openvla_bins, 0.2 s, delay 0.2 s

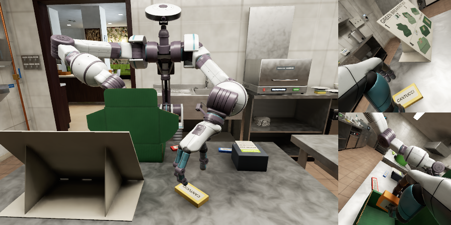R -92 53 912, 25 95 20, 95 -20 -26, 26, tips 22 35 153, 30 80 154, 6 81 154. L 78 194 614, 2 96 26, 76 -19 62, 82, tips 21 -7 153, 30 -109 155, 6 -109 154. Base. Camera 453, -1 -96 -27

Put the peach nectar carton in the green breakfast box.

128 155 135 129 128 126 24 128 128 128 128 128 128 128 128 128 128 147 134 128 128 128 176 128 128 128 128 128 128 128 128 128 128 128 128
